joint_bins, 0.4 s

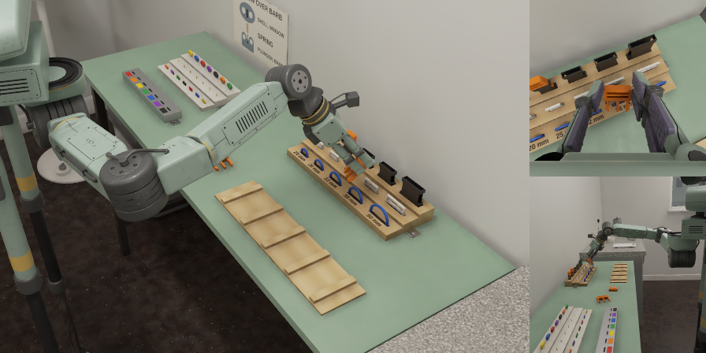R joints 74 96 -78 106 -107 69 42, 828 -184 122, 63 -7 -77, -11 -99 0, 40. Torso joints 582. Base. Camera 355 -1206 901, 20 77 -60, 97 -25 0

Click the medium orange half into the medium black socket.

136 97 126 151 77 68 118 68 128 128 128 128
